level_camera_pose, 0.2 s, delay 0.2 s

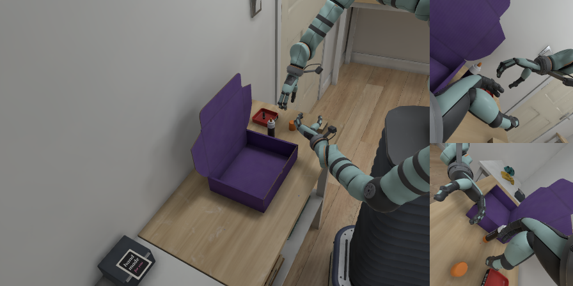R 194 809 1069, -1 100 2, -68 0 -73, 43, tips 13 11 104, 18 67 105, 4 67 105. L 264 823 993, 39 -4 92, 92 -6 -39, 55, tips 13 -5 105, 18 -73 105, 3 -73 105. Base. Camera 1723, -8 67 73, 99 12 0
R549702517499600502432500427043t500500500i500500500m500500500 L566706498539496592592494461055t500500500i500500500m500500500 B500500500

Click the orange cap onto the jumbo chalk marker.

R554720522500600501432500427043 Lt500500499m500501500
